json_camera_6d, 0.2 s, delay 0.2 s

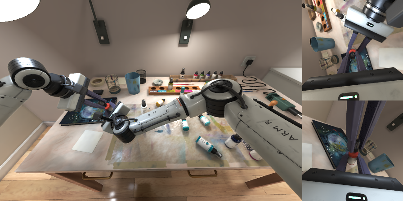R -226 35 542, -54 -26 80, 57 -81 12, 32. L -235 17 485, 23 32 92, -9 95 -30, 22. Base. Head -2 42. Camera 459, 0 -74 -67
{"right": {"position": [-0.226, 0.035, 0.542], "rotation": [-0.616, -0.524, -0.588, 0.572, -0.811, 0.124], "gripper": 0.032}, "left": {"position": [-0.235, 0.017, 0.485], "rotation": [0.968, 0.013, -0.249, -0.091, 0.949, -0.302], "gripper": 0.022}, "base": [0.000, 0.000, 0.000], "head": [-0.034, 0.732]}

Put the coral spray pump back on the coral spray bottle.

{"right": {"position": [-0.229, 0.033, 0.536], "rotation": [-0.608, -0.521, -0.599, 0.569, -0.812, 0.128], "gripper": 0.025}, "left": {"position": [-0.236, 0.019, 0.489], "rotation": [0.536, 0.752, -0.383, -0.813, 0.582, 0.003], "gripper": 0.017}, "base": [0.000, 0.000, 0.000], "head": [-0.032, 0.731]}
